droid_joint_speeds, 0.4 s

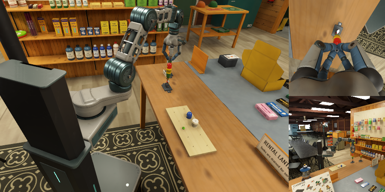R joints 44 -24 32 71 0 77 -119, 607 -271 1022, 0 0 -100, -16 99 0, 9, tips 0 -14 157, 14 0 157, 0 15 157, -14 0 157. Torso joints 591. Base. Camera -453 -452 1505, 76 25 -60, 33 -94 2

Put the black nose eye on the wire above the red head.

[0.01, -0.01, 0.02, 0.06, 0.00, -0.08, 0.01, 1.00, 0.000, 0.000, 0.000, 0.000, 0.000, 0.000, 0.000, 0.000, 0.000, 0.000, 0.000, 0.000, 0.000, 0.000, 0.000, 0.000]
